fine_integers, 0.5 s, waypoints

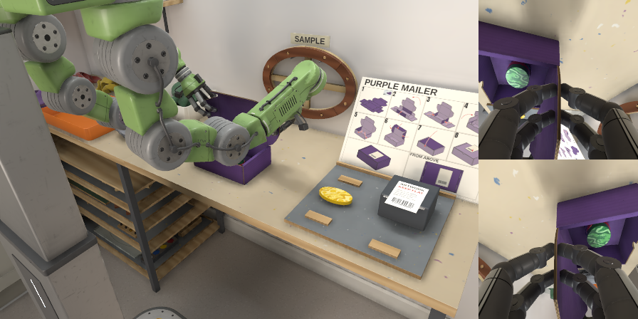R 591 -134 156, 18 58 -80, -96 26 -3, 0, tips 19 -8 146, 18 5 145, -18 7 146, -18 -7 146. L 591 140 156, 18 -58 -79, 96 27 2, 0, tips 19 6 146, 18 -7 146, -18 -9 146, -18 5 146. Base. Camera -288 -741 682, 65 57 -51, 63 -78 -7
59099,-13425,15646,-15652,20287,4926,0,1858,-803,14570,1842,528,14531,-1842,667,14574,-1842,-656,14559,59105,13957,15628,15536,20376,-4976,0,1854,608,14561,1842,-726,14560,-1842,-862,14577,-1842,458,14611,0,0,0

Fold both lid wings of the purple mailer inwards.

57181,-12461,15385,-9760,22592,2860,7,1862,604,13867,1842,-1380,13419,-1842,-1469,13427,-1842,1401,13478,57190,13058,15221,9777,22552,-2854,0,1864,-685,13891,1842,1203,13521,-1842,1213,13513,-1842,-1705,13356,-21,3,0
